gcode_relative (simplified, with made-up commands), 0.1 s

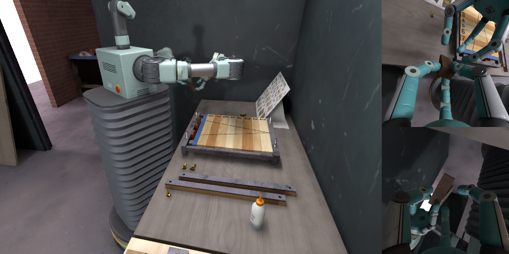R 474 -37 243, -12 70 -71, -98 -21 -4, 55, tips 0 -36 146, 31 18 147, -31 18 147. L 467 33 249, 16 -69 -70, -31 -71 63, 22, tips 0 19 146, 16 -10 146, -17 -9 147. Base. Camera -484 -1026 663, 59 65 -48, 73 -69 -3

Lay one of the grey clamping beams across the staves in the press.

T1 G91 G1 X-0.1 Y-0.4 Z0.0 A0.0 B0.0 C0.0 S55.5
T2 G91 G1 X0.0 Y-0.4 Z0.0 A0.0 B0.0 C0.0 S7.7
M100 (base) -0.6 4.6 -1.7
